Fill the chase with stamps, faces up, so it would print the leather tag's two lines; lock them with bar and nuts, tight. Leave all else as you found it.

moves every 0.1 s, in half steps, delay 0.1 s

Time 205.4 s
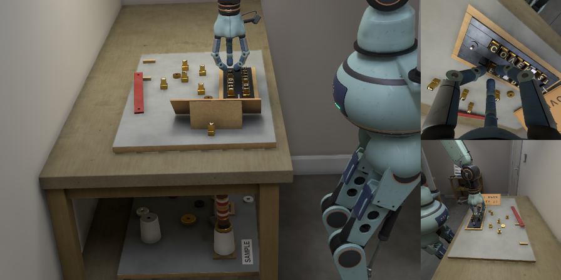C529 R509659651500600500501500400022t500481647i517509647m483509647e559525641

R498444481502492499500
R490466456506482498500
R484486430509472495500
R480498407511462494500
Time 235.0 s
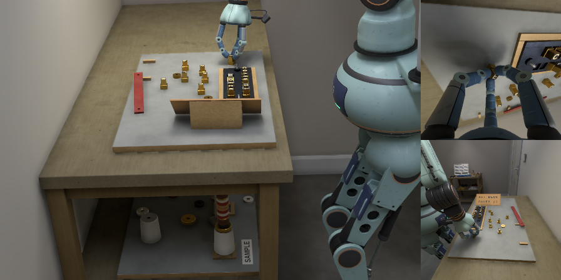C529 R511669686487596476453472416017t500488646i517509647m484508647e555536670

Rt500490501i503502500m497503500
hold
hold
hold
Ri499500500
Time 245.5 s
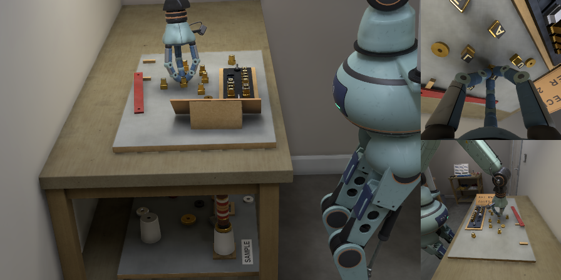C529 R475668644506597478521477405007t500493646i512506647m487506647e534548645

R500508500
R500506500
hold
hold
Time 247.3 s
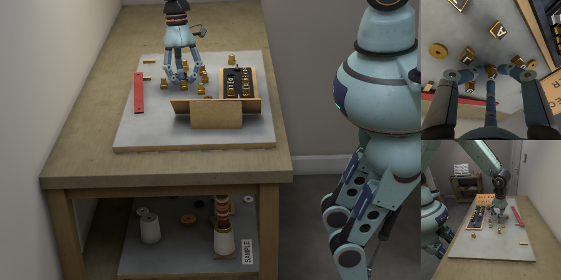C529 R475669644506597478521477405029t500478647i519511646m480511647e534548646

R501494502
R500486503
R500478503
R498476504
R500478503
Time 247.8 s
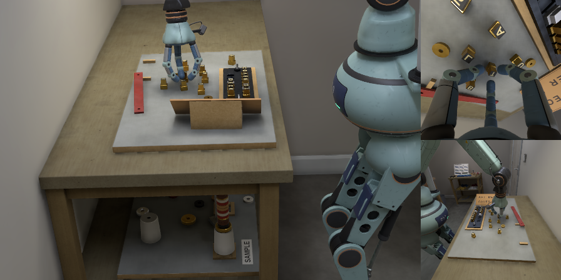C529 R475665644506597478521477405029t500478647i519511646m480511647e535546646

R500484503
hold
R500498500
hold
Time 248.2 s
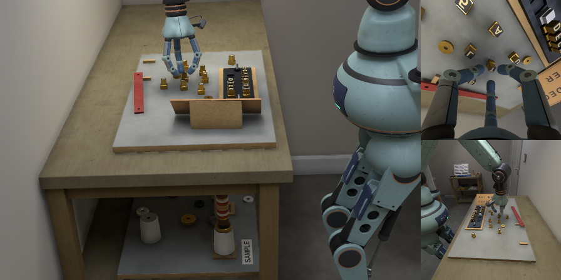C529 R475663645506597478521477405029t500478647i519511646m480511647e536545646

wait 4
R500498500503500500500
R500498497507502502500
R501498492514504504500
R501496489519504505500
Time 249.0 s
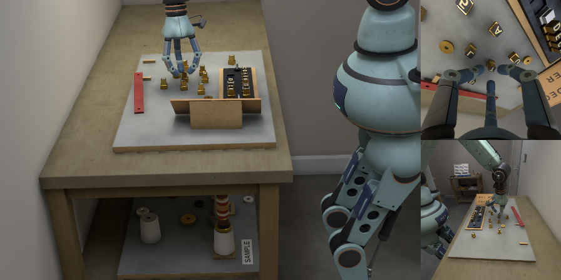C529 R475662644505598480521480404029t500478647i519511646m480511647e536544645

R501498489522504505500
R502502490522504505500
R501504492517504504500
R501506494510502502500
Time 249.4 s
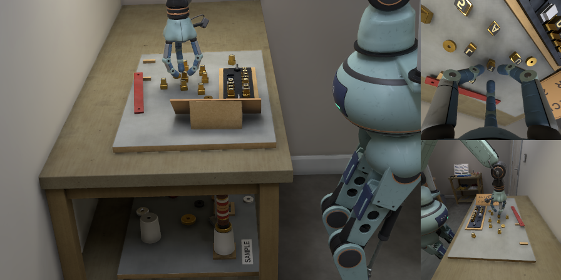C529 R475662643501600497518497402029t500478647i519511646m480511647e539541638

R502506499
hold
R500502500
hold
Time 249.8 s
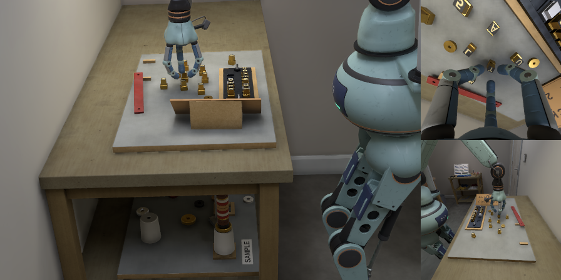C529 R475663642500600500517500402029t500478647i519511646m480511647e538541638

hold
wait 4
R500506500500494500500
R500512500500486500500
R500518500500488500500
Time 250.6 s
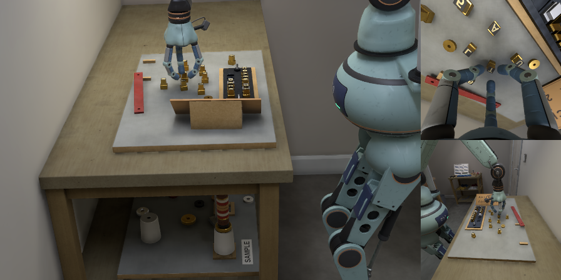C529 R475665642500600500522500403029t500478647i519511646m480511647e538542638

R500522500500492500500
R500520500
R500516500t500506500i496498500m504498500
R500508500
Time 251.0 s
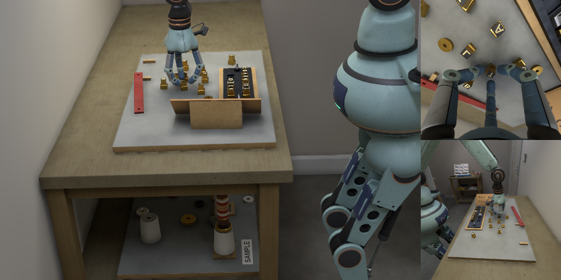C529 R475669642500600500526500403028t500478647i519511646m481511647e536544638

R500504500t500506500i496498500m504497500
Rt500506500i496497500m504497500
Rt500506500i496497500m504497500
Rt500506500i496497500m505498500
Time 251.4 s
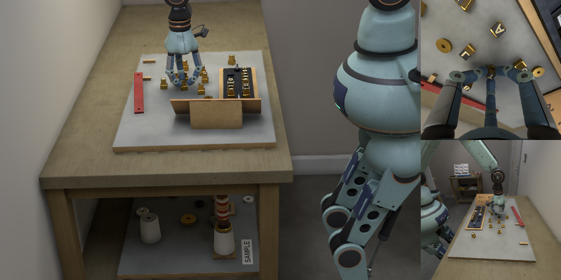C529 R475669642500600500526500403015t500486647i514508647m485508647e536545638

Rt500501500i495497500m505498500
Rt500503498i496498498m504498498
Rt500505497i493497496m507496496
Rt500506497
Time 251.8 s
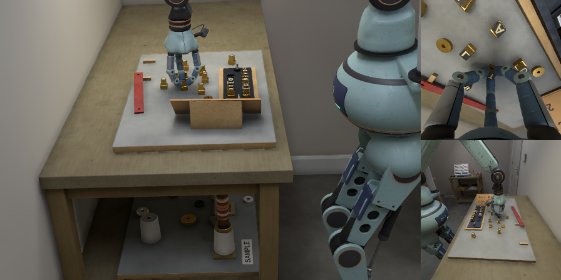C529 R475669642500600500526500403012t500488647i513507647m487507647e536545638

R500492500
R500480500
R500462500t500504498
R500452500
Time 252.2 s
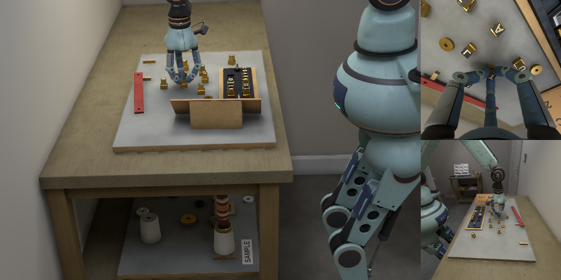C529 R475665642500600500526500403011t500489646i513507647m487507647e538542638

R508458501
R520470502500504500500
R544484506500512500500
R570494509500518500500
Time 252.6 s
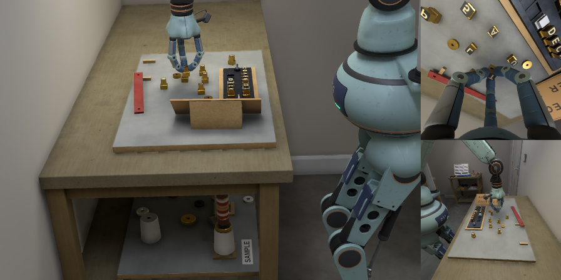C529 R480658643500600500522500402011t500489646i513507646m487507647e544536638

R593500512500522500500
R602500514500526500500
R597500513500526500500
R583504509500522497500
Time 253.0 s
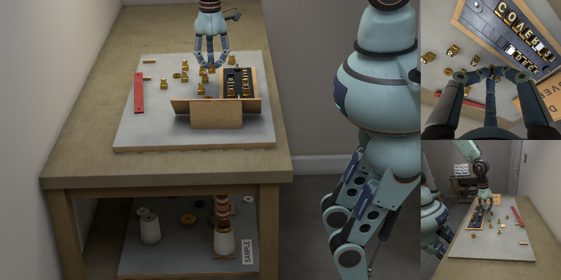C529 R501658645499600500504500400011t500489646i513507646m487507647e555527639

R554512505500514497500m507498496
R528518503
R511524501499502498500
R503526500
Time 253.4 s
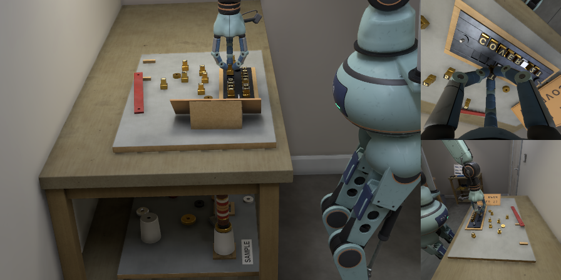C529 R509662646500600500497500400011t500489646i513507647m487507646e556527639

R500520500
R498512501
R500506500i493498496m507498497
hold
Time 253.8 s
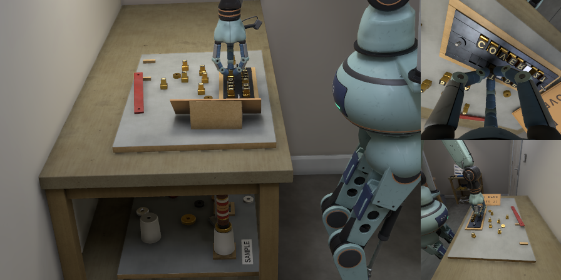C529 R509665646500600499497499400011t500489646i513507646m487507646e554528640

hold
hold
hold
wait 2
R498502501501504502500
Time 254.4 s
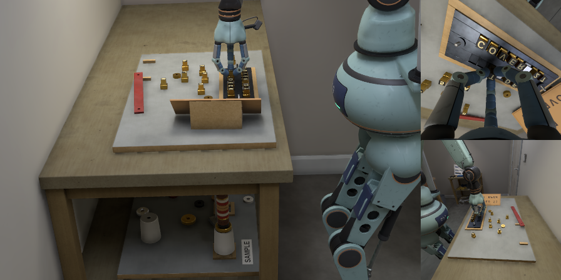C529 R509665646500600499497499400011t500489646i513507646m487507646e554528640

R498504501501508502500
R498504501
hold
hold
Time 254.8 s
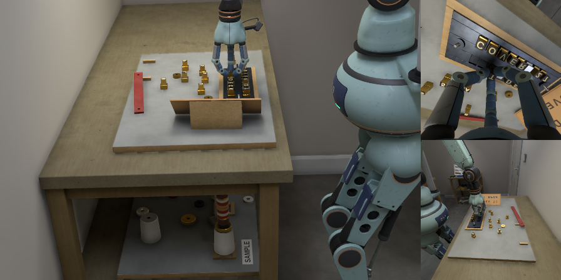C529 R508666646500600500494500400011t500489646i513507646m487507646e553529640

hold
R500502500
R502506499t500502499i492498497
R502508499
R500508500
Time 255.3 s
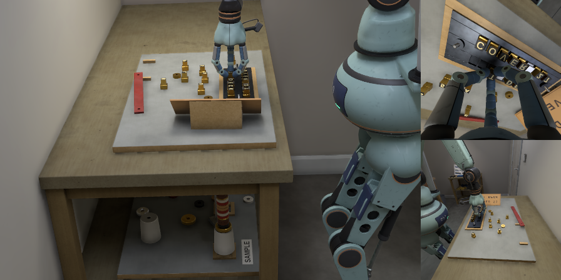C529 R509667646500600500494500400011t500489646i513507646m487507646e553529640

hold
R500504500
hold
hold
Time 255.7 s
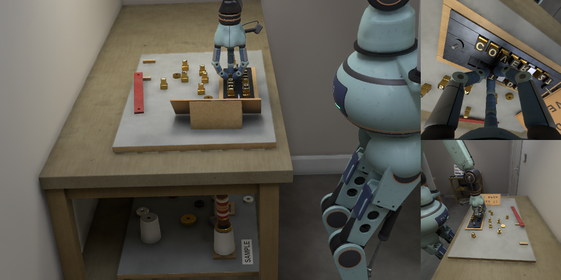C529 R509668646500600500494500400011t500489646i512507646m487507646e552530640

hold
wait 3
Rt500501500i496499499m504499499
Rt500501500i499500500m501500500
Rt500498500i502501500m498501500
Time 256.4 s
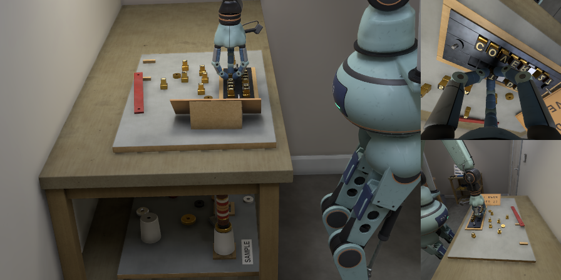C529 R509668646500600500494500400012t500489647i513507647m487507647e552530640

Rt500496500i504502500m496502500
R500500500t500496500
Rt500497500
Rt500496500i500501500m501500500
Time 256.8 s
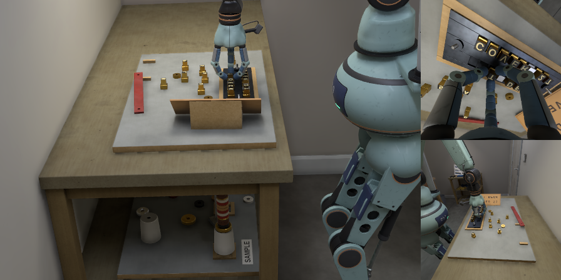C529 R509668646500600500494500400019t500485647i516509646m483509647e552530640

Rm501500500
hold
R500498500
R500496500
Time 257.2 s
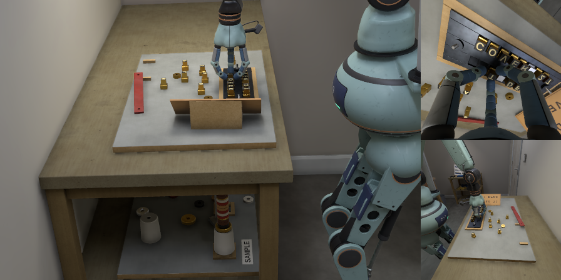C529 R509668646500600500494500400021t500482647i516510646m484509647e552530640

hold
hold
hold
R500496500
R500488500
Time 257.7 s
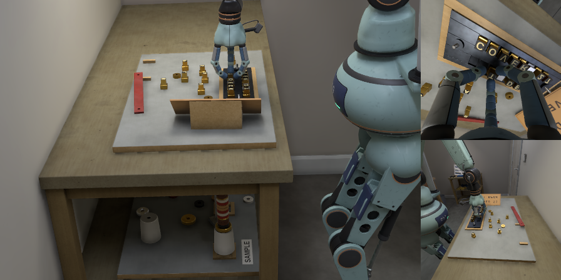C529 R509667646500600500494500400021t500482647i516510646m484509647e552529640

R500480500
R501474502
R502478512500504500500
R500486526499510498500t500496500i503501500m497502500
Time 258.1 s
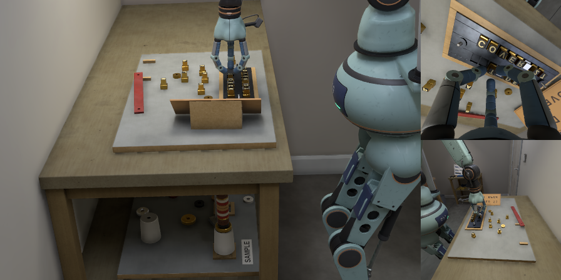C529 R509662647500600500493500400021t500482647i516510646m484509647e556527640

R501494554500522500500
R504498583500534500500
R506500604500542500500
R508500616500546500500
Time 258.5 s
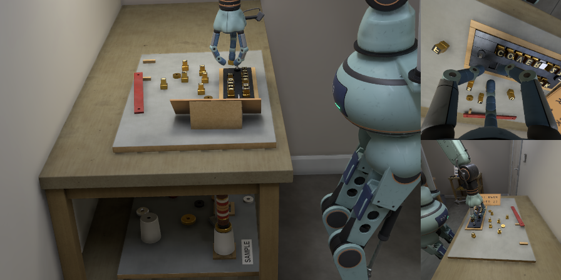C529 R509661663500600500470499405027t500478647i519511646m481511647e556527648

R507502609502544499500
R504504593502538499500
R504506564503526500500
R504508536503514500500
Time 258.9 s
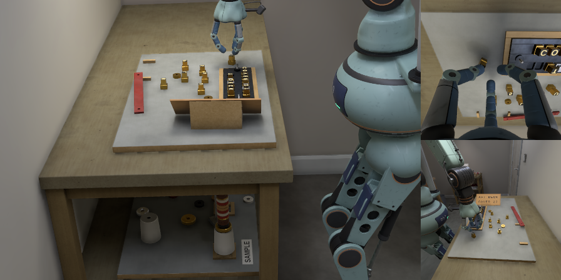C529 R511662683500600500445500417028t500478647i519511646m481511647e556530657

R500506516
R498504504500502500500
hold
hold
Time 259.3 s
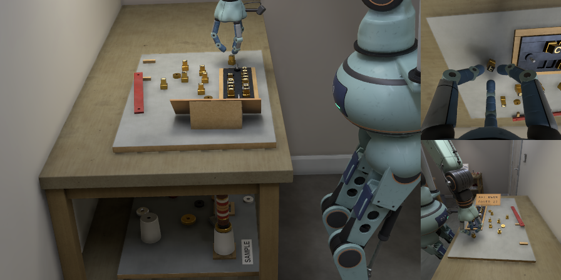C529 R511663685500600500443500418028t500478647i519511646m481511647e555531658

R502500499
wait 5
R500506500500492500500
R501514502500486500500
R501520502500486500500
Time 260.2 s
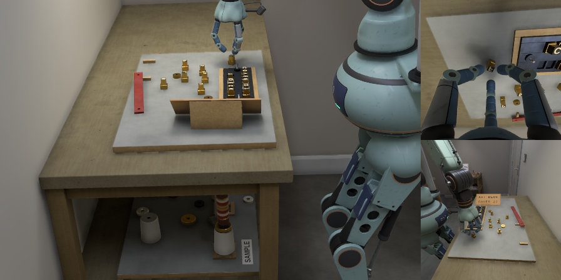C529 R511664685500600500446500416028t500478647i519511646m481511647e555531659

R501522502500490500500
R500520500
R500516500t500505500i496498500m504497500
R500510500
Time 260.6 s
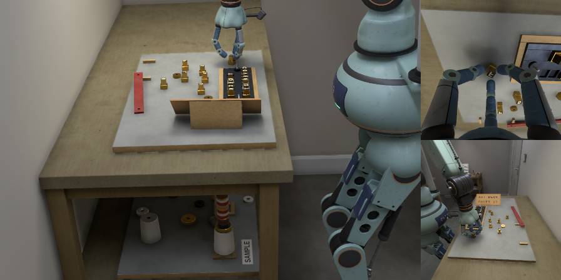C529 R511668685500600500451500413028t500478647i519511646m481511647e552534660

R500504500t500505500i496498500m504497500
Rt500505500i496497500m505498500
Rt500505500i496497500m505498500
Rt500505500i496497500m505498500
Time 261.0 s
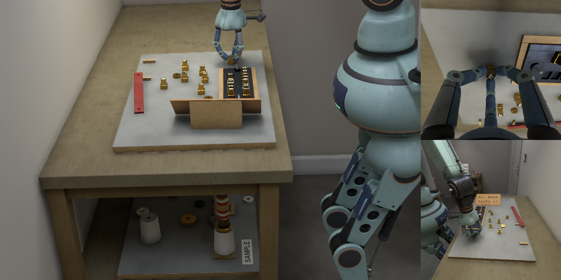C529 R511669685500600500451500413018t500484647i515509647m485508647e552534660

Rt500505500i499500500m501500500
Rt500502499i496499498m504498498
Rt500504497i492496495m508496495
Rm509495495
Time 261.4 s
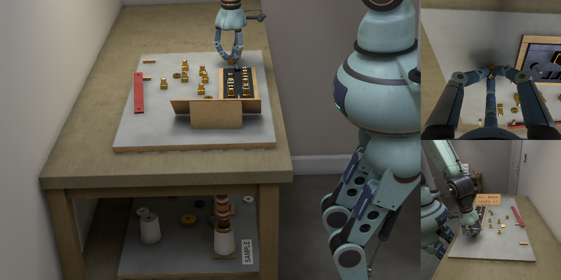C529 R511669685500600500451500413013t500488647i514508647m487507647e552534660

R500492500i493496496m508496496
R500480500i493498497m507497497
R500462500
R499452498
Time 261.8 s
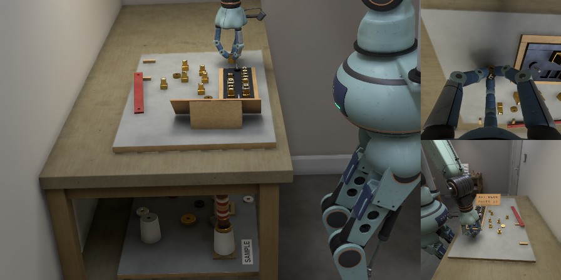C529 R511667685500600500451500413011t500488646i513506646m487506646e553533660

R501456492500496500500
R499470480500492500500
R496486454500482500500
R494496427500472500500
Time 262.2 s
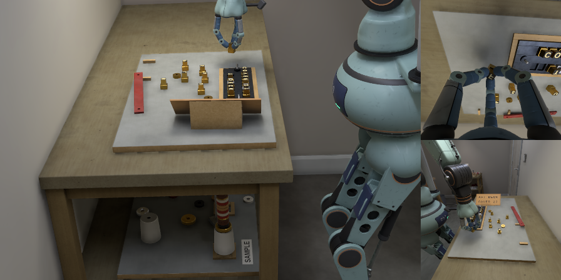C529 R511658682500600500455500411011t500488646i513507646m487506647e558528654

R495498406500464500500m508498497
R494500393500458500500
R494502399499460498500
R495504416499468498500
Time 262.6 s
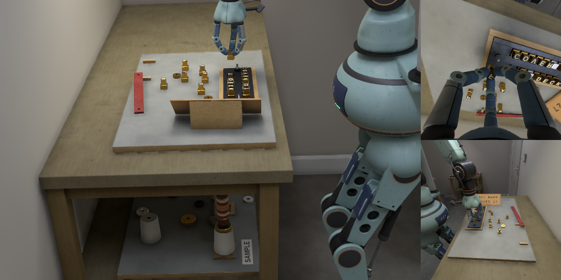C529 R510658662500600501481501402011t500488646i513507646m487507647e559526645

R495510444500478500500
R497518468498488501500
R500524487
R502526499
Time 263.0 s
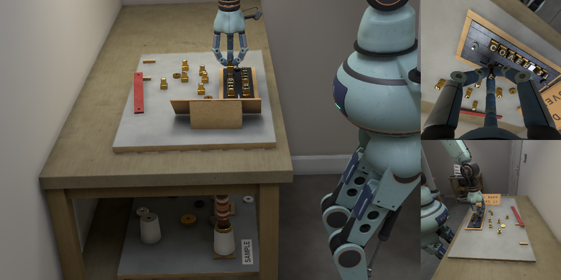C529 R509661651500600500495500400011t500488646i513507646m487507647e556527642

R501520502500500500500
R500512500
hold
hold
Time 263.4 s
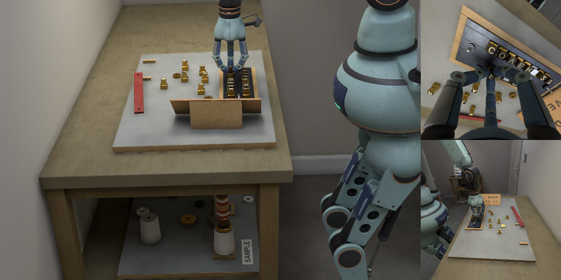C529 R509665651500600500495500400011t500488646i513507646m487507647e554528642

hold
hold
Rt500503499m509498496
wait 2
R498502501
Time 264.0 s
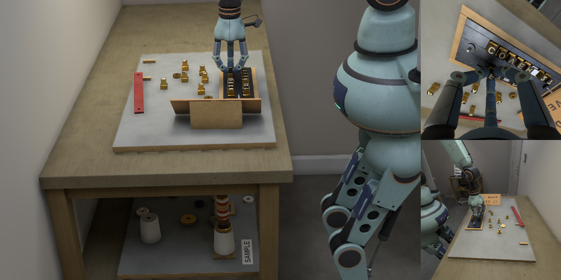C529 R509665651500600500495500400011t500488646i513507646m488507647e554528642

R498504501
R498504501
R500504500
hold
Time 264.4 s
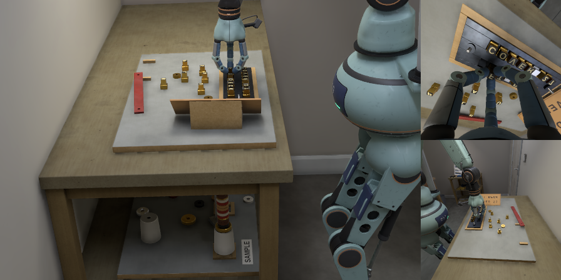C529 R509666651500600500495500400011t500488646i513507646m488507647e553529642

hold
hold
R501502502
R501506502
R500508500
